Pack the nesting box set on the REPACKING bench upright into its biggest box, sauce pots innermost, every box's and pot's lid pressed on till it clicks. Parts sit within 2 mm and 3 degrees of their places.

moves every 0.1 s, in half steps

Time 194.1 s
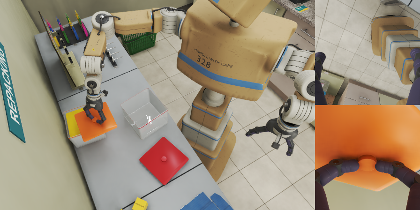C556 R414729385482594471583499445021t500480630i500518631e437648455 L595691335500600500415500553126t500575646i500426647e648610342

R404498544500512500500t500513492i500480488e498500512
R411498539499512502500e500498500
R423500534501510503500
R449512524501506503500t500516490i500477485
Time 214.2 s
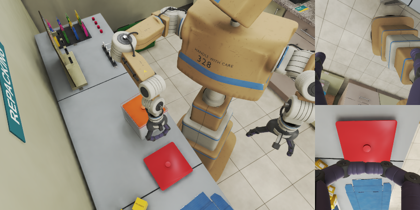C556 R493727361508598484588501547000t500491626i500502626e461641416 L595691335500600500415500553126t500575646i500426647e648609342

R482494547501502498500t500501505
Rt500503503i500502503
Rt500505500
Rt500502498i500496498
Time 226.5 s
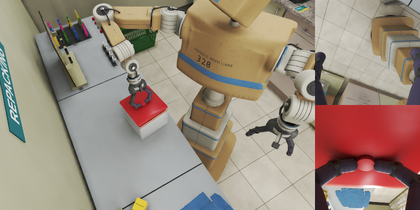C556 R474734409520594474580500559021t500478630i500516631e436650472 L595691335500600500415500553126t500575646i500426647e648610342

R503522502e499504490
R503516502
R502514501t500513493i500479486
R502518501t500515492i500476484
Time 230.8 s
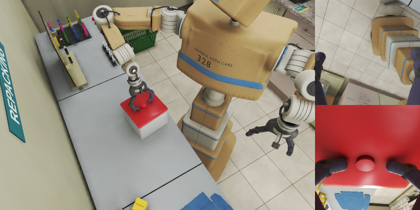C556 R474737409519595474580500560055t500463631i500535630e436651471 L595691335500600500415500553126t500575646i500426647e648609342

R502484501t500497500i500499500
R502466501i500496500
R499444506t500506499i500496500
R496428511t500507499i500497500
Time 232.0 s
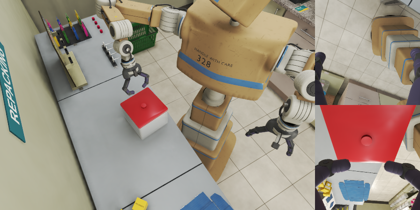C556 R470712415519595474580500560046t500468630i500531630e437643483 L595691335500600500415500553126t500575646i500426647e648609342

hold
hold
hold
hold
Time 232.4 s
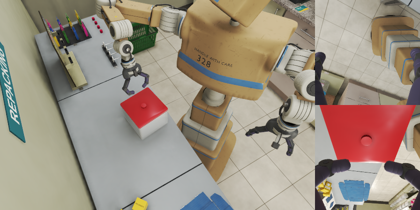C556 R470712415519595474580500560046t500468630i500531630e437643483 L595691335500600500415500553126t500575646i500426647e648609342

hold
hold
hold
hold
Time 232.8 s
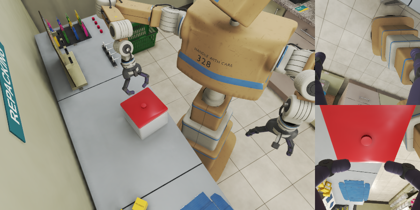C556 R470712415519595474580500560046t500468630i500531630e437643483 L595691335500600500415500553126t500575646i500426647e648609342

done
